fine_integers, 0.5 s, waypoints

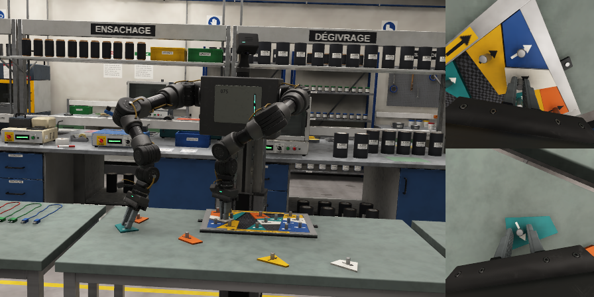R 581 -316 23, 31 -26 -91, -64 -77 0, 28. L 367 16 34, 0 0 -100, -54 -84 0, 13. Base. Camera 2239 487 581, -96 -25 -14, -26 97 4
58127,-31608,2344,27683,-9923,5877,2842,36681,1648,3362,-30143,8792,-18,1259,0,0,0

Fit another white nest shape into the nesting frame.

58157,-31613,2368,27684,-9925,5873,2842,36679,1569,4309,-30141,8790,45,38,-1,0,0
